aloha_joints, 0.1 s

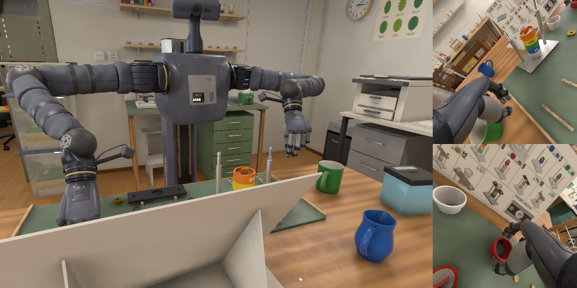R joints 92 89 -116 109 52 -40 52, 472 -473 38, 0 1 -100, 98 -20 0, 66, tips 15 6 125, 24 87 126, 7 87 126, -10 40 66, -21 39 60. L joints 81 55 -85 127 58 -64 47, 473 127 140, 0 0 -100, -86 52 0, 11, tips 15 -34 124, 24 -60 126, 6 -60 126, -10 -40 66, -21 -39 59. Torso joints 590. Base. Camera 977 -500 411, -79 53 -31, 55 84 2
[1.416, 0.953, -1.485, 2.211, 1.021, -1.112, 0.815, 0.11, 0.015, -0.034, 0.124, 0.024, -0.060, 0.126, 0.006, -0.060, 0.126, -0.010, -0.040, 0.066, -0.021, -0.039, 0.059, 1.611, 1.553, -2.023, 1.902, 0.902, -0.690, 0.906, 0.69, 0.015, 0.006, 0.125, 0.024, 0.087, 0.126, 0.007, 0.087, 0.126, -0.010, 0.040, 0.066, -0.021, 0.039, 0.060, 0.590, 0.000, 0.000, 0.000]

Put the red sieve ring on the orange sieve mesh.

[1.416, 0.953, -1.485, 2.211, 1.021, -1.112, 0.815, 0.11, 0.015, -0.034, 0.124, 0.024, -0.060, 0.126, 0.006, -0.060, 0.126, -0.010, -0.040, 0.066, -0.021, -0.039, 0.059, 1.607, 1.552, -2.025, 1.901, 0.893, -0.685, 0.916, 0.69, 0.015, 0.006, 0.125, 0.024, 0.087, 0.126, 0.007, 0.088, 0.126, -0.010, 0.040, 0.066, -0.021, 0.039, 0.060, 0.590, 0.000, 0.000, 0.000]
